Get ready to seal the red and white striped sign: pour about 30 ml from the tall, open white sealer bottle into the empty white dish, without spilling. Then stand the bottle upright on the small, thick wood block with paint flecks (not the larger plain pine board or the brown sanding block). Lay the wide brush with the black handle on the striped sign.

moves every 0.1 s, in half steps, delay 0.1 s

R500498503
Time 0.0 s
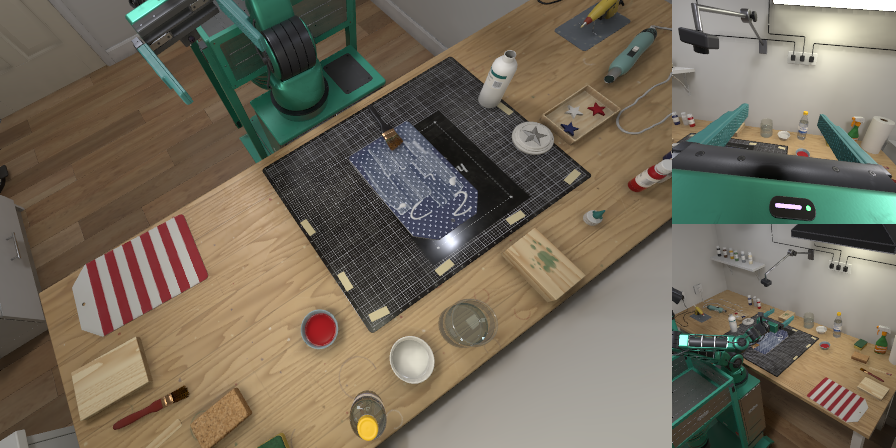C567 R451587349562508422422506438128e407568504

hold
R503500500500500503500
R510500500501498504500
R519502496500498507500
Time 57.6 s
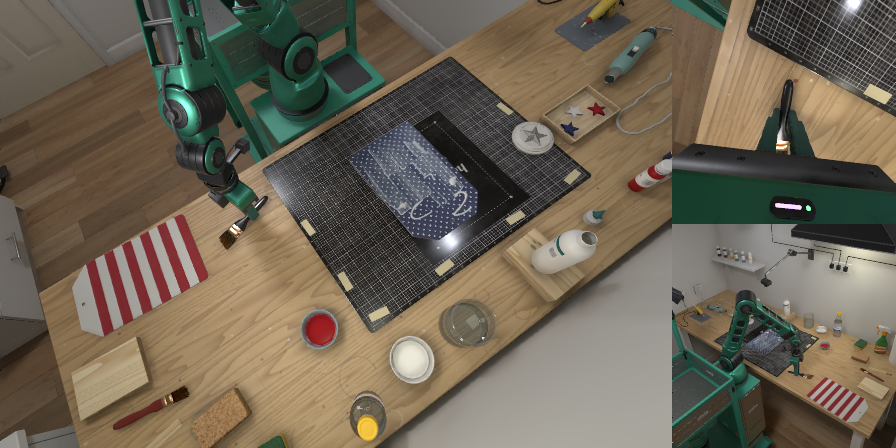C567 R425694338500600500578500437016e427545408

R497494502
R496484501
R490466497
R483450493
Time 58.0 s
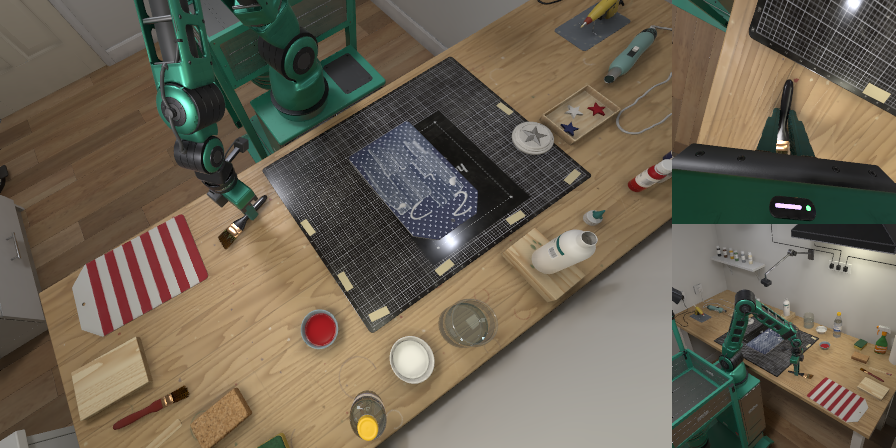C567 R425692338500600500578500437016e428545409

R465446483500504500500
R447454474502506499500
R428472466502508499500
R416488460500510500500
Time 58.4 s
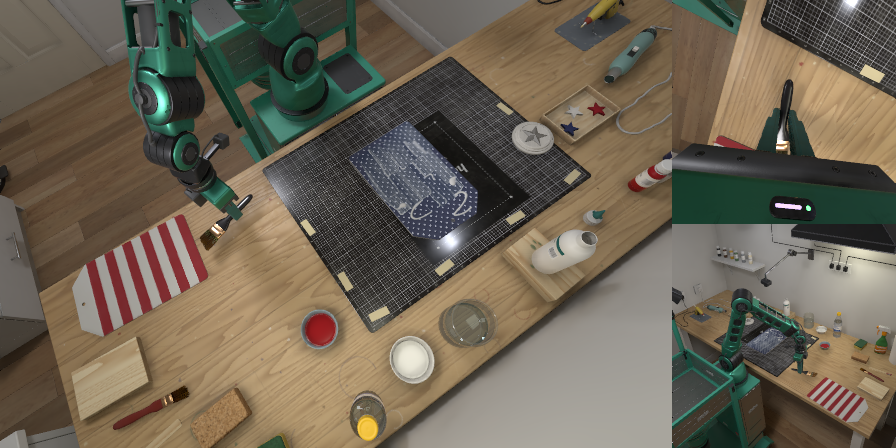C567 R416682333500600500576500435016e429543412

R412498457498510501500e441532446
R411498456498510501500
R412498457498510501500
R414498456498508501500
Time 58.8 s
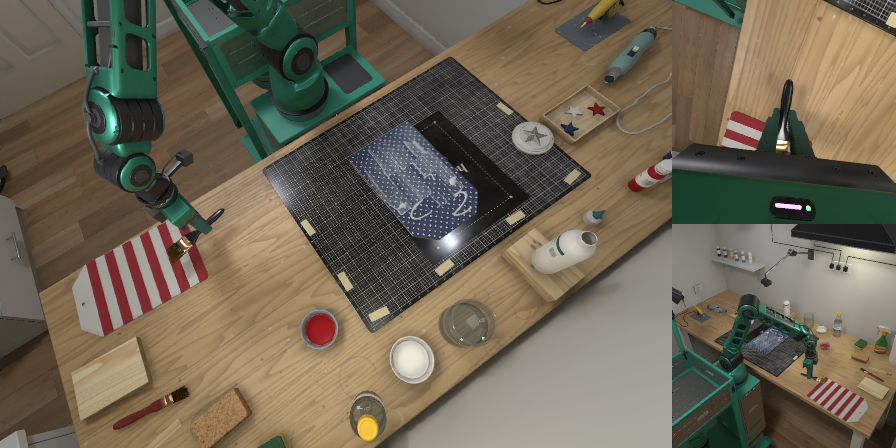C567 R398682324500600500571500429016e419548406

R411500459500510500500
R412500457500510500500
R414498456498510501500
R412500457498510501500
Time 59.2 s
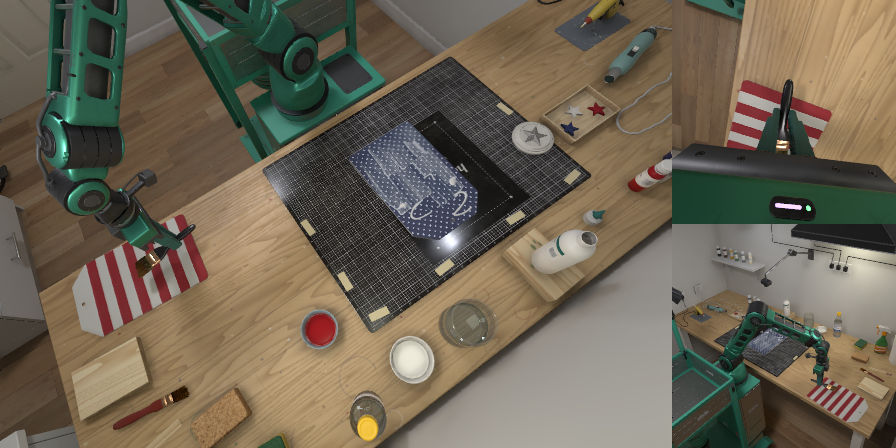C567 R380682315501600501566500425016e410554398

R416508460498510501500e459552441
R430518465498508501500e463552443
R451532476e474546447
R473542487e483538456
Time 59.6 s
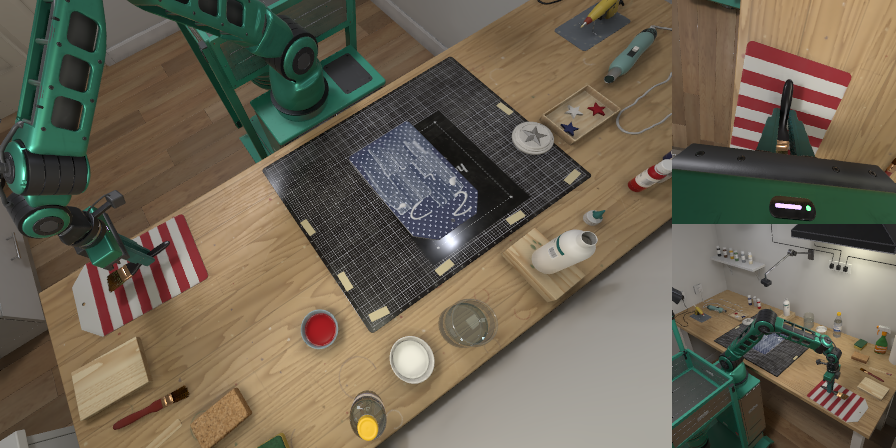C567 R364684306501600500561500420016e401563389

R488540494e489532464
R494530499
R498516501
R498506501
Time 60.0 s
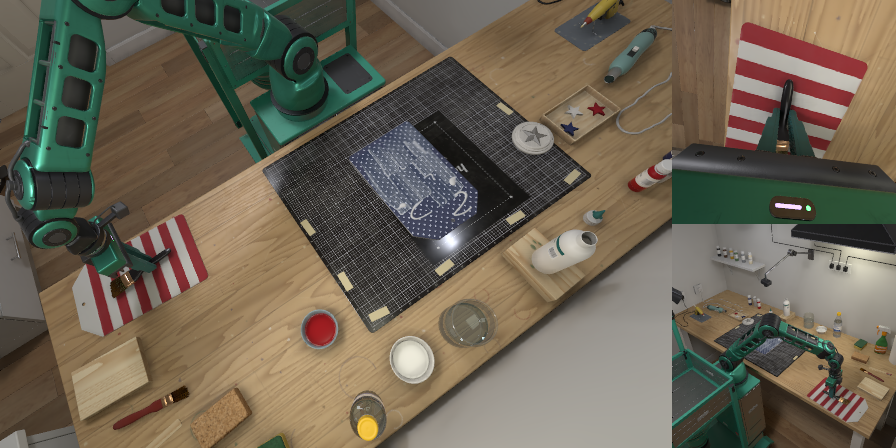C567 R362692305500600500561500420016e398568386

R498502501
hold
hold
hold
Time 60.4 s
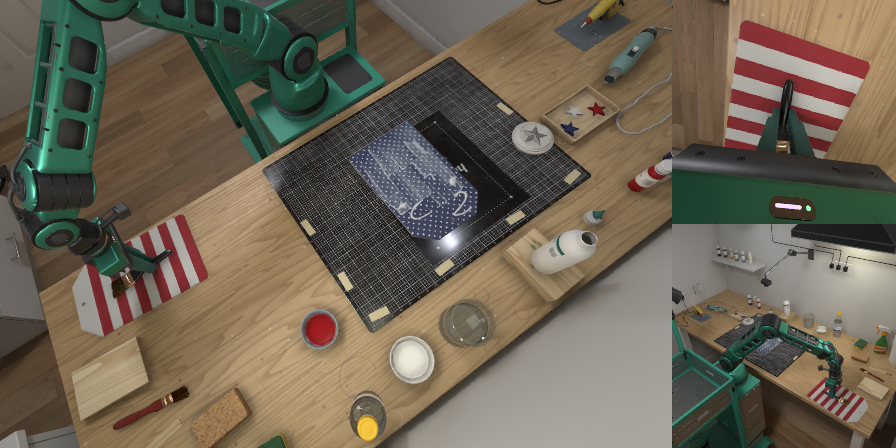C567 R362693305500600500561500420016e397568385

hold
hold
R501500502
hold
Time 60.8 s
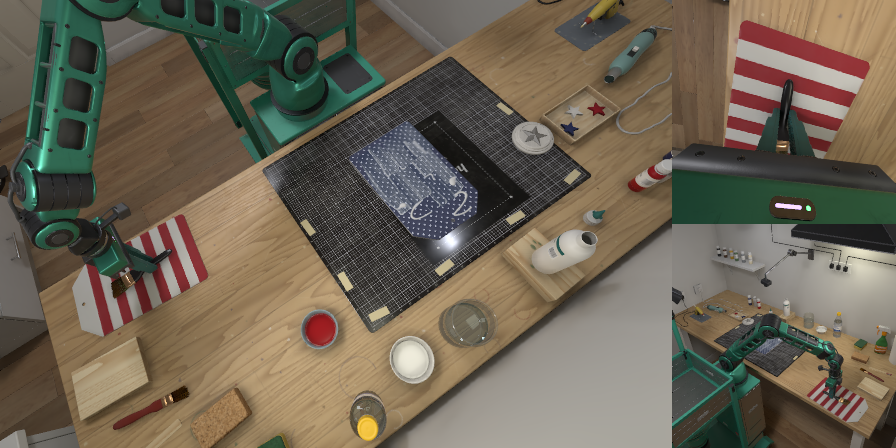C567 R362693305500600500561500420016e397568385

hold
hold
R498502501500500500528
hold
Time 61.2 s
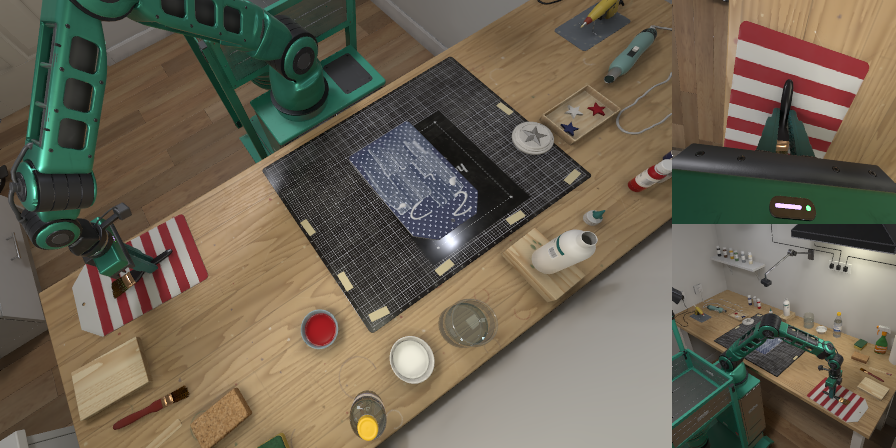C567 R362693305500600500561500420016e398568385

hold
hold
R500500503
R500494503
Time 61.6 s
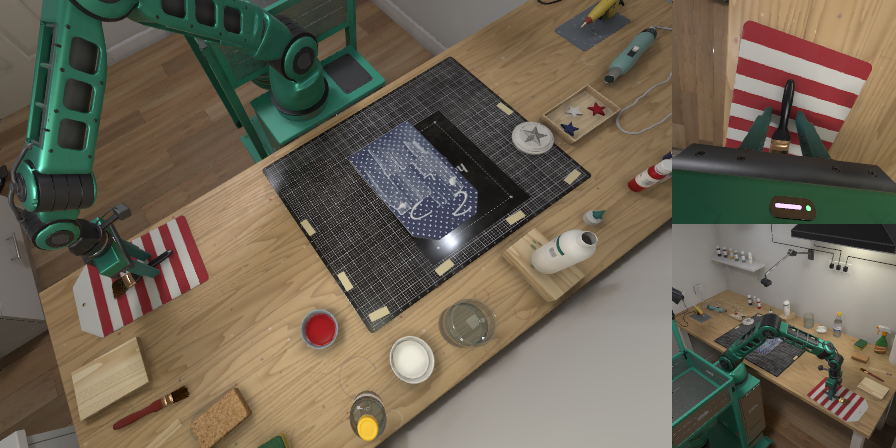C567 R362693304500600500561500420044e398568385

R500484503500500500505
R498464501
R496446498498500501520
R490428490492500506500
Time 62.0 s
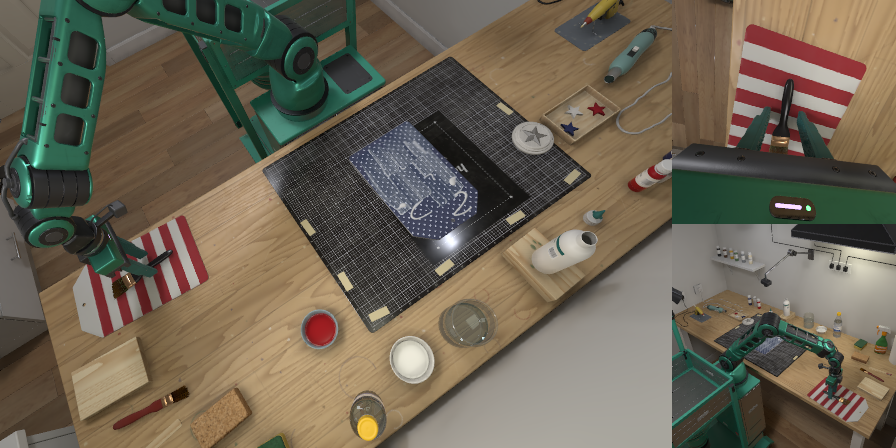C567 R362688304500600500561500420064e399567386

R482416479483500510529
R475412466476500515500
R471416460473500517522
R472420461473500517500
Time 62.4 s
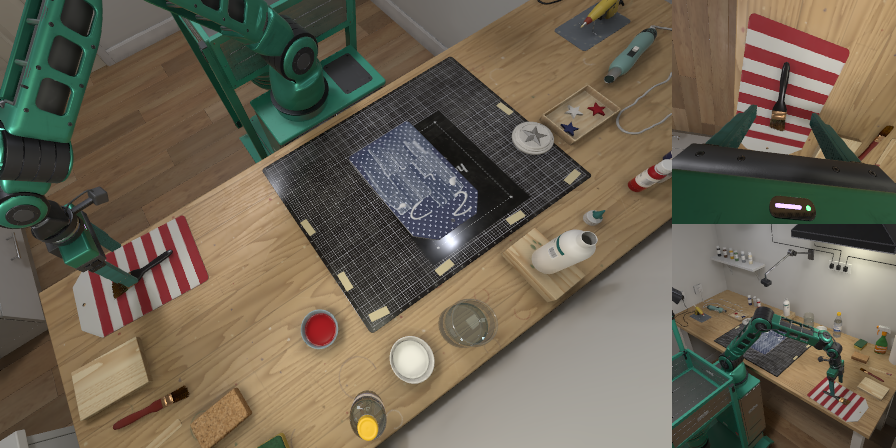C567 R358671298491599487561495421113e404560392

R475432469476500515508
R484450477484500512500
R488470487490500507500
R494488495495500504500
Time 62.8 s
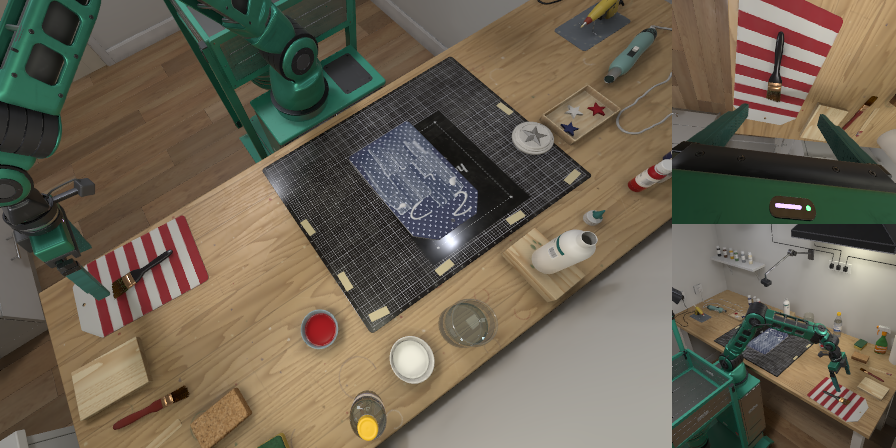C567 R354659292482595473562490422128e408555399

hold
hold
hold
hold
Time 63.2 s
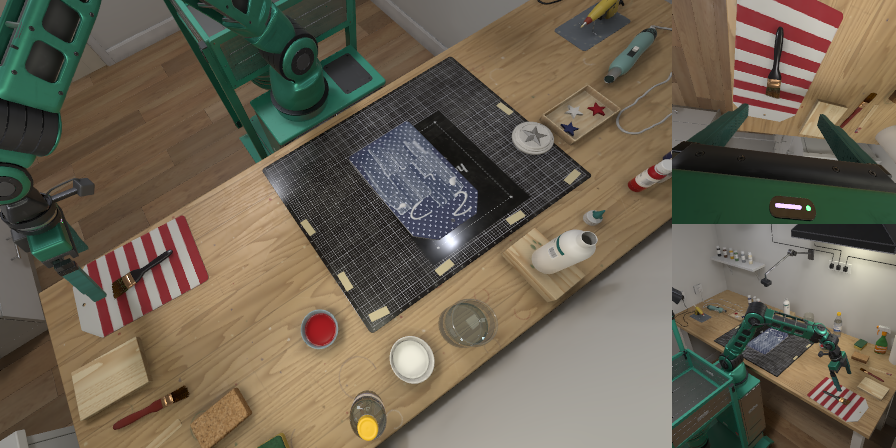C567 R353658292481594472562489422128e409554399

R498498501
hold
hold
hold
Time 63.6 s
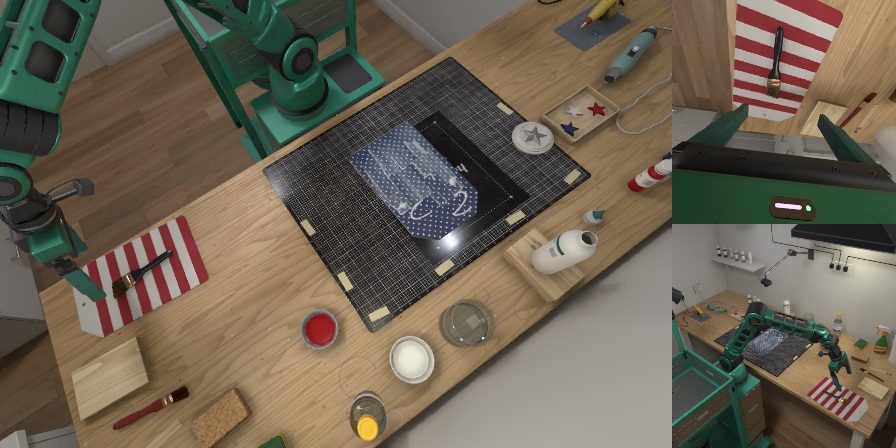C567 R353658292481594472562489422128e409554399

hold
hold
hold
hold
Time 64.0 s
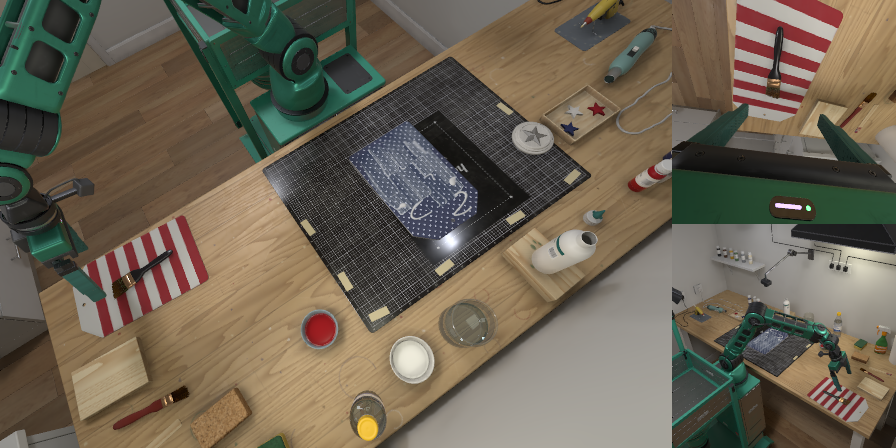C567 R353658292481594472562489422128e409554399

hold
hold
hold
hold
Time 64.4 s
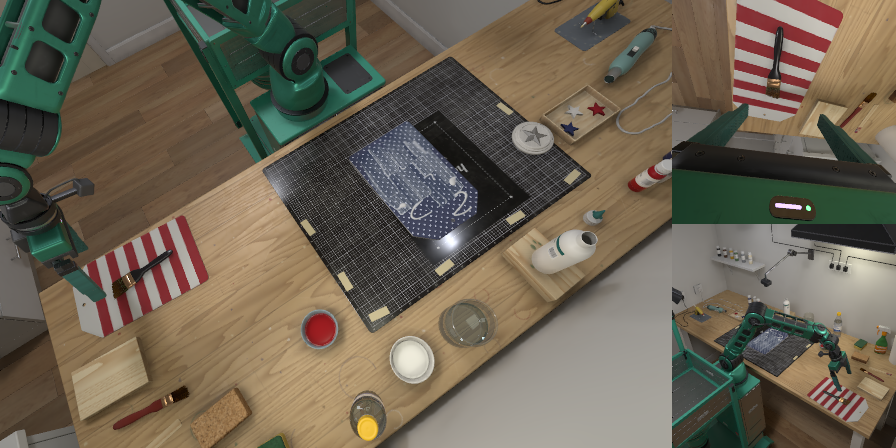C567 R353658292481594472562489422128e409554399

done
